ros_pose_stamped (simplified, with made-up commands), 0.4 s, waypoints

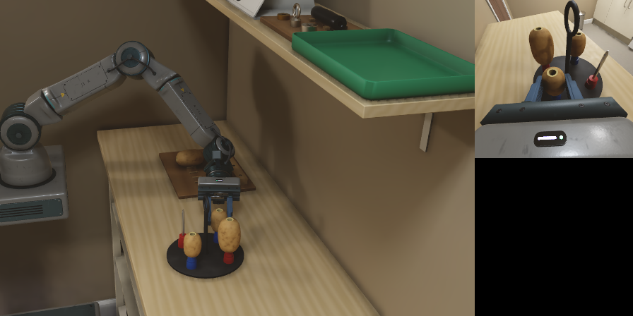R 537 -435 72, -22 -87 -44, -97 24 1, 41. Camera 182 -1718 875, 27 86 -43, 96 -28 4
pose: {position: {x: 0.5368, y: -0.4349, z: 0.0719}, orientation: {x: 0.525, y: -0.668, z: 0.323, w: 0.416}}
gripper: {position: 0.0405}

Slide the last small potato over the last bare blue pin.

pose: {position: {x: 0.5369, y: -0.4335, z: 0.0718}, orientation: {x: 0.526, y: -0.668, z: 0.322, w: 0.416}}
gripper: {position: 0.0546}
